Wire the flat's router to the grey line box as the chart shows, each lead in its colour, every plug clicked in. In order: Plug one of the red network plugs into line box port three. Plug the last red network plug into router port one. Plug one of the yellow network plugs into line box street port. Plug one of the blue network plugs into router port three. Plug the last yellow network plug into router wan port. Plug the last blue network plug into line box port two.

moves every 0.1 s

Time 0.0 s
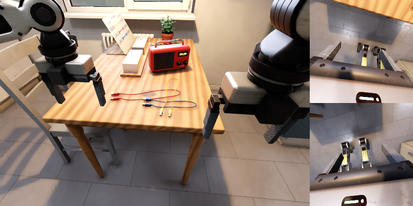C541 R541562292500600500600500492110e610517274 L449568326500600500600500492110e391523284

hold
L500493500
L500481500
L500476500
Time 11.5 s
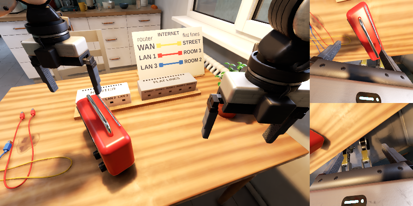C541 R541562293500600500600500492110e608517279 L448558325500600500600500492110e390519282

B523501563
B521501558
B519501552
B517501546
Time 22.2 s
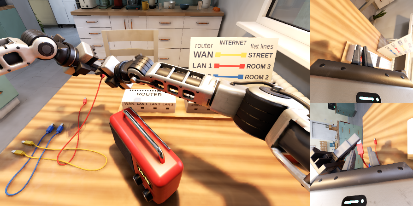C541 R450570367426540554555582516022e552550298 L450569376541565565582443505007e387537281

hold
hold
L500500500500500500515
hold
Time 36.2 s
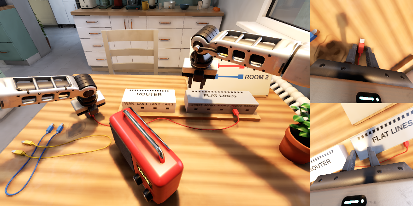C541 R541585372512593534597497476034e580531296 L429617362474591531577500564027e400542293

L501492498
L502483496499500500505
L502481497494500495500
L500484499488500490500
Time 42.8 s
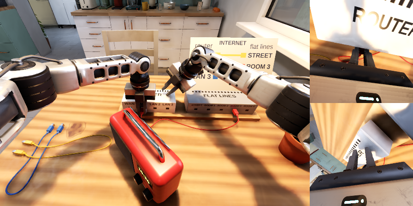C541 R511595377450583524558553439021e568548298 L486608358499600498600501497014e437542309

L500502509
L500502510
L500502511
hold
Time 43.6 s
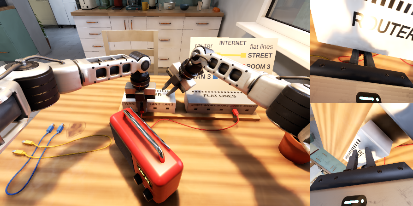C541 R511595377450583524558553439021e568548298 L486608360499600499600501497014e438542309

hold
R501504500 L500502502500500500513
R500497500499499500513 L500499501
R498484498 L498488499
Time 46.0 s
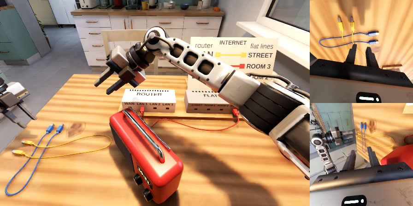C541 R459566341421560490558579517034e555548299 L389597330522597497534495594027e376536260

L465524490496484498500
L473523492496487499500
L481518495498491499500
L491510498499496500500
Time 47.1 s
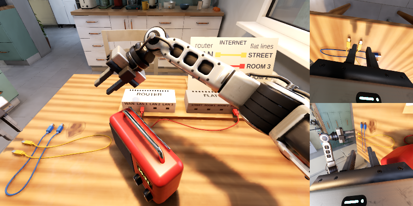C541 R459566341421560490558579517034e555548299 L376607326525597496514500599027e375538259

hold
hold
hold
L501512500500500501500
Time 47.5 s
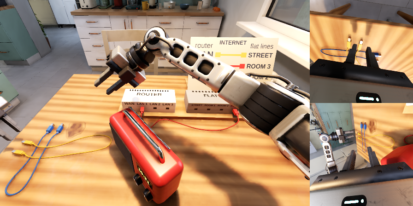C541 R459566341421560490558579517034e555548299 L376607326525597497514500599027e375538259

L501523499500500502500
L500526498500499502500e501501504
L499521499501499502500
L500511500
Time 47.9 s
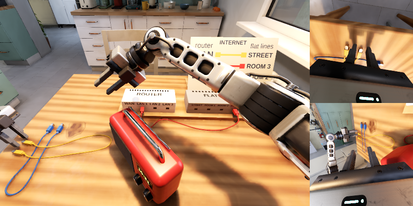C541 R459566341421560490558579517034e555548299 L376617326522598497513500599027e376539260

L500505499500500501473
hold
L500500500
hold
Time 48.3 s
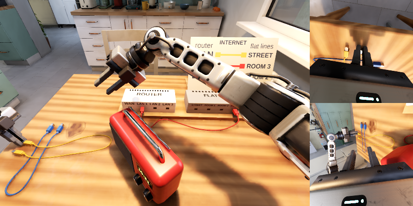C541 R459566341421560490558579517034e555548299 L376618326521598497513500599007e376539260

L501497500
R498502500 L502487501500501500500
R496503500 L506475502500502499500
L519471506501506497500
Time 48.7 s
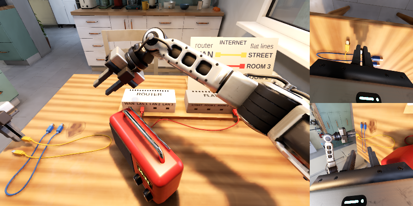C541 R458567341421560490558579517034e554548299 L379610326522597497516499599007e375538259

L533473510502510496500
L543475512503513495500
R500500500 L546476513503516494500
L547476513504519493500
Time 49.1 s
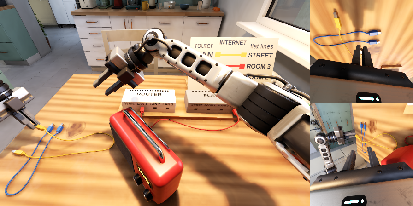C541 R458567341421560490558579517034e554548299 L395601331528596496533494594007e376537262

L548476514506521491500
L548475514508524490500
L548475513509526489500
L548475513510527488500e510496519
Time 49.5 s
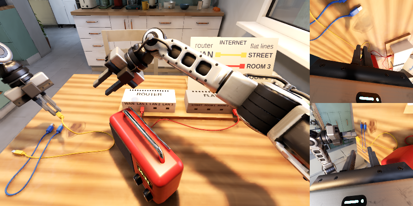C541 R458567341421560490558579517034e554548299 L419588338541591494565475571007e380536269

L548476513512528488500e512497520
L548475514513527488500e513497521
L547476513513526488500
L542477512513523488500
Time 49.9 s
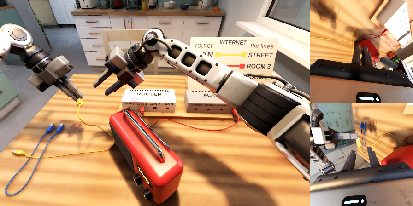C541 R458567341421560490559579517034e554548299 L437579343553585492580454538007e386535279

L536481510512520490500
L526486508510514492500
L518491505507509495500
L509495502503504497500
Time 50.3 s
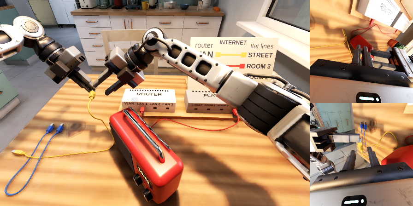C541 R458567341421560490558579517034e554548299 L450572347561579491579440510007e390535284

L502499501501501499500
hold
hold
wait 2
R492508499501499501500
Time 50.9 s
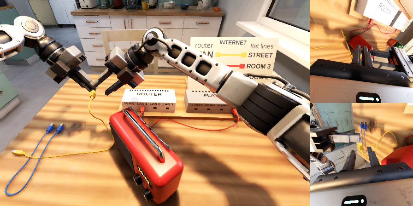C541 R458567341421560490558579517034e554548299 L450572347561579491579440510007e390536285

R485516499502498502500
R483517499501498502500 L500500500
R486513499
R491507499
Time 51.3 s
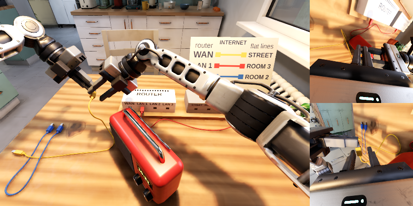C541 R451573340420559489556581519034e548551298 L450572347561579491579440510007e390536285

R497502499501500500466
hold
hold
hold
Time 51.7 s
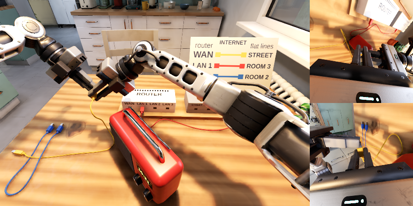C541 R450573339419558489556581520014e547551297 L450572347561579492579440510007e390536285

L499498500500500500515
hold
R501500501
hold
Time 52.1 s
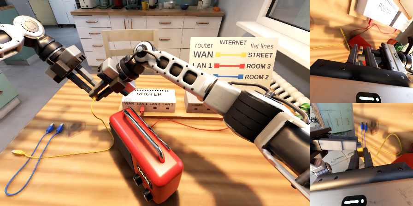C541 R450574340420559490556580520014e547551297 L450572347561579492579440510022e390535285

L499499500
L492491501
R503500500500500499500 L485481502
R516498502499502491500 L481476503
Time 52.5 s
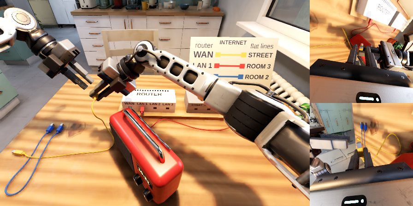C541 R452574340421561490558579519014e548551298 L445566348561579492579440510022e390534284

R532496504498504482500 L482476503
R546495504498505474500 L485479502
R555494505498506469500 L489485501
R558493505498508467500 L494492501
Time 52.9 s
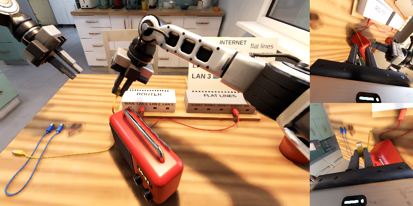C541 R472571342450586494586550511014e554538300 L439558348561579492579440510022e390531284

R559493505499509467500
R560497506501508470500 L500500500
R559502506501507474500
R556511505501505480500
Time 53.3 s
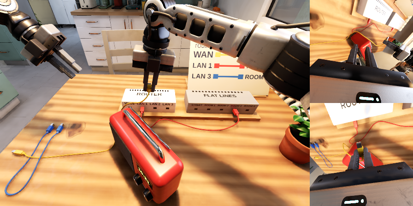C541 R498571345489599499599511500014e558527300 L439558348561579492579440510022e390531284

R552519504501504486500
R546528504500502492500
R542533504500501496500
R540535504e530514495
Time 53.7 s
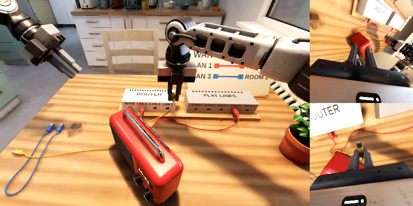C541 R518583347500600500600500497014e570530299 L439558348561579492579440510022e390531284

R539535503e530513493
R538535503
R538535504
R536533503
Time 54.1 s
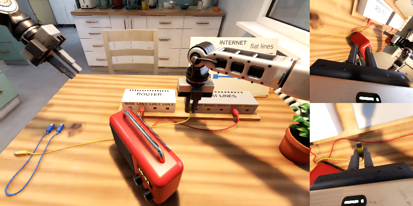C541 R535599348500600500600500497014e582537295 L439558348561579492579440510022e390531284

R532530503
R522523508
R512516511
R504509508
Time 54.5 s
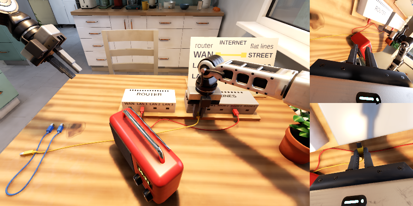C541 R543608352500600500600500497014e585542294 L439558348561579492579440510022e390531284

hold
hold
hold
R501500501
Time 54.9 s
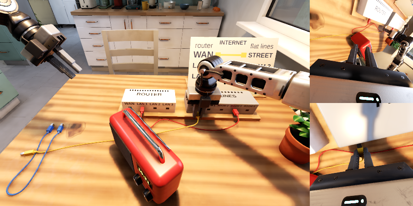C541 R543609352500600500600500497014e584543294 L439558348561579492579440510022e390531284

R501500503
R500500505499500501500
R500500506
R500500506
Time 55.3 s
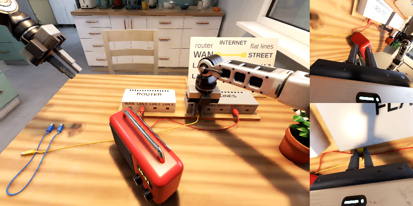C541 R544609354499600499600501497014e583543295 L439558348561579492579440510022e390531284

R500500505
R500500506
R500500507
R500501508
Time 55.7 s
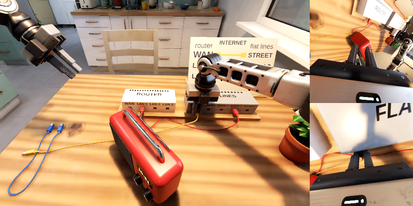C541 R544608356499600498600501497014e580543296 L439558348561579492579440510022e390531285

R500501507
R500501508
R500501510
hold
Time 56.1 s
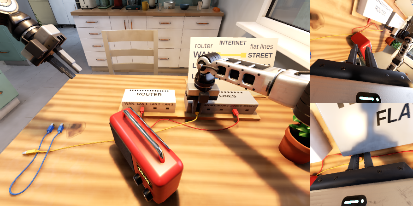C541 R544608358499600497600500497014e578543297 L439558348561579492579440510022e390531285

R500501506
R500501505
R500501503
R500501502
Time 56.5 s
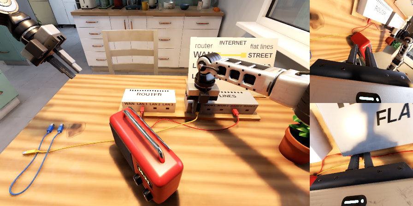C541 R544608358499600498600501497014e578543296 L439558348561579492579440510022e390531285

hold
hold
R500500501501500500513 L490515501500500506506
R500498500 L478531501501499511500
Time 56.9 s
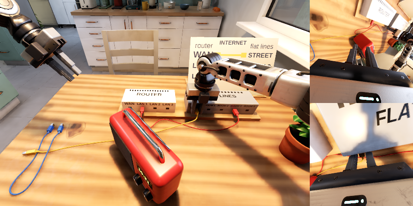C541 R544608358499600499600501497027e579543296 L436563349556582492583445510028e390531284

R500488499 L471541500501498515500e494502493
R501476496500500500507 L468544500501498517500
R506468490 L467544501502498518500
R510465486 L466546500502498518500
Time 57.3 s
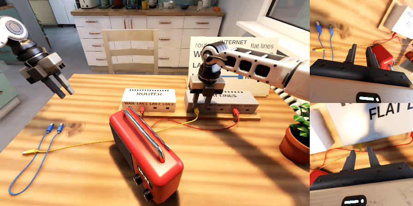C541 R545597355500600500600500497034e583538295 L422582349534594495594467512028e388533281

R513465483 L466545500502498518500
R513468483 L467545500503498517500
R510475486 L469541500503498516500
R507483490 L472536500502498514500e499505498
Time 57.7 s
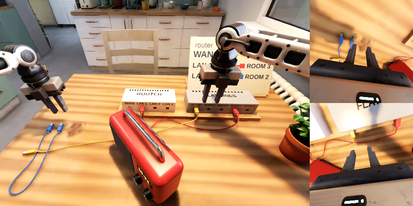C541 R550584348499600500600501497034e593532291 L408600348510600499599490514028e386537279

R504491495 L479527501502498511500e500502500
L486519501501499508500
L493509501501499504500
hold
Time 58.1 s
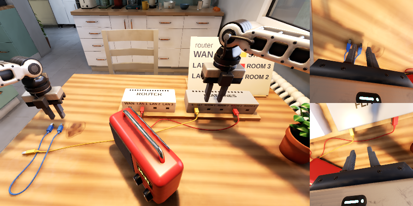C541 R551583347499600499600501497034e594531290 L403607349500600501599500516028e386538280

hold
hold
L500508499
L500515499
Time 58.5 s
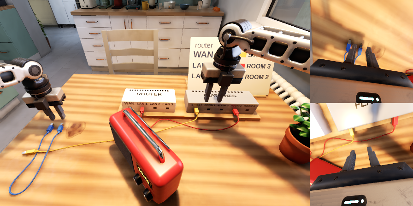C541 R551583347499600499600501497034e594531290 L402610348500600501599500516028e386539279

L501519500
L501518500
L500516500499499500500
L500513499
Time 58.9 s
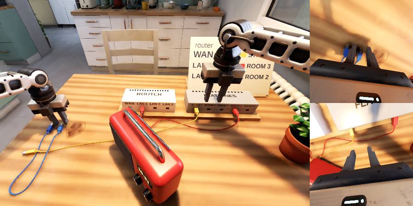C541 R551583347499600499600500497034e594531290 L403617348500600500599500517028e388542281

L501508500
L500503500501500500472
L500500500
hold
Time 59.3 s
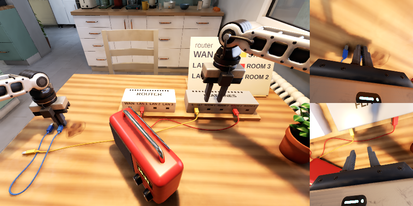C541 R551583347499600499600500497034e594531290 L403619348500600500599500517007e388543281

hold
R497500500501500502500 L500497500
R481498501505499510500 L501486500
R464495501510498520500 L505474501
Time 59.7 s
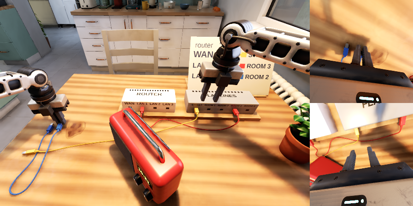C541 R545583348489599505599511499034e595532289 L403614348500600501599500517007e387542280

R451492501514498527500 L517467502500501498500
R444489501516498530500 L529465503501502496500
R441487500515498529500 L537464504502502495500e503488505
R442487500514498525500 L540465505502502494500e505487507
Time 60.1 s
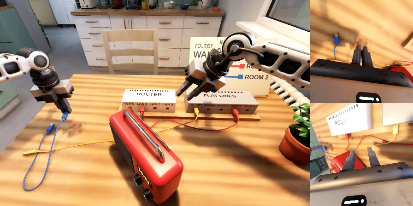C541 R521578348450583524586550508034e601540285 L416599350506600503599494514007e387538281

R443488500512498520500 L542465506503503491500
R444489499509498516500 L544465506504504488500
R445489498506499512500 L544463506507506483500
R447490497504500508500e475500515 L545463506510508477500
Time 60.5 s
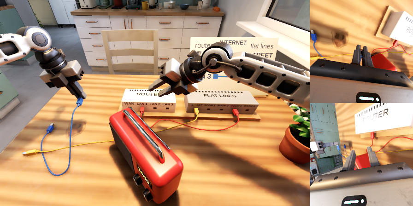C541 R497573347433567532573566517034e594546288 L436583353528596510596472505007e389534283

R447491497503500505500 L541466506512509473500
R448491498503500505500 L536470505514509473500
R448491498503500505500 L527476504512507477500
R449491498503500504500 L519483503509504483500
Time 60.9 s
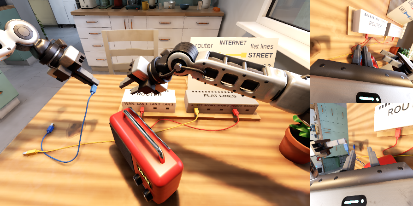C541 R474569346428561534569570520034e580545295 L450571355561576521579440487007e386537279

R454491498503500504500 L510491502505502491500
R462493498502500503500
R472495499502500503500
R481496499 L500501500500500500500
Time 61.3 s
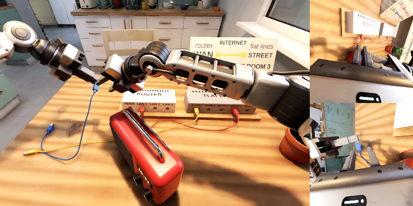C541 R459567345426556536565572522034e567544299 L452570355565573522576437484007e385538278

R491498499
R498499500 L500500500
hold
hold
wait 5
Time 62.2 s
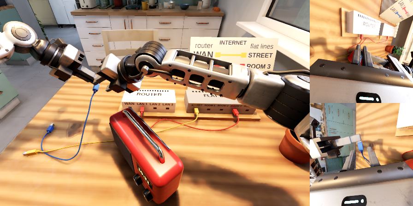C541 R457566345425556536565572522034e565544299 L452570355565573522576437484007e385538278

R491506504
R483512508499499500500
R481513508
R486510506
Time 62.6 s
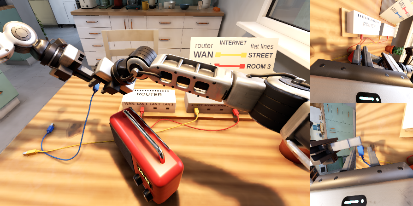C541 R451571348425556535565573522034e558546299 L452570355565573522576437484007e385538278

R492505503
R497502501500500501466
hold
hold
